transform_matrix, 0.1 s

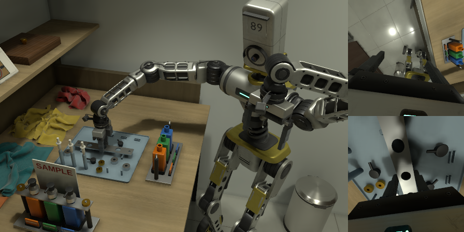R 511 -461 37, 0 0 -100, -80 -60 0, 42. L 370 235 443, 0 0 -100, 0 -100 0, 110. Base. Camera 1058 590 977, -57 -61 -55, -74 67 4
right matrix: 0.605 -0.796 0.002 0.511 -0.796 -0.605 0.004 -0.461 -0.002 -0.004 -1.000 0.037; gripper: 0.042
left matrix: 1.000 0.000 0.000 0.370 0.000 -1.000 0.000 0.235 0.000 0.000 -1.000 0.443; gripper: 0.110
base: 0.000 0.000 0.000

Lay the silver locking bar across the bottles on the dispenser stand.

right matrix: 0.710 -0.704 0.026 0.499 -0.704 -0.709 0.024 -0.445 0.001 -0.035 -0.999 0.069; gripper: 0.033
left matrix: 1.000 0.000 0.001 0.370 0.000 -1.000 -0.001 0.236 0.001 0.001 -1.000 0.443
